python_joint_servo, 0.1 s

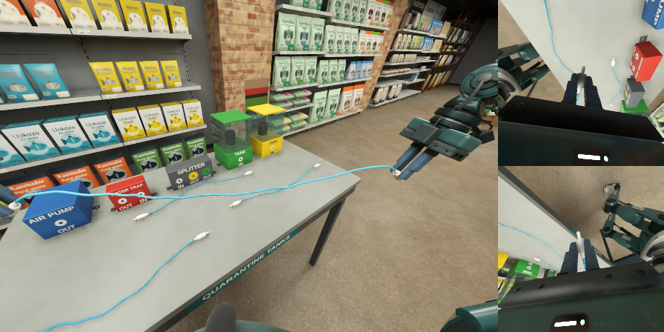R joints 130 80 -114 90 -63 101 -77, 398 -431 257, 0 34 -94, -100 -1 -1, 13. L joints 125 80 -110 90 116 -101 104, 401 430 252, 0 -34 -94, 100 0 0, 13. Torso joints 406. Base. Camera 116 -11 503, 82 -11 -56, -13 -99 0
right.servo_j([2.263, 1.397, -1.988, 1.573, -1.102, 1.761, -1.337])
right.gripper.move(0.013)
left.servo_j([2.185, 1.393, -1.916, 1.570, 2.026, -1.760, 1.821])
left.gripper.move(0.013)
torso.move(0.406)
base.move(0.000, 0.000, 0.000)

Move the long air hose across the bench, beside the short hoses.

right.gripper.move(0.000)
left.servo_j([2.185, 1.392, -1.916, 1.568, 2.027, -1.760, 1.820])
left.gripper.move(0.000)
base.move(0.016, -0.028, 0.102)
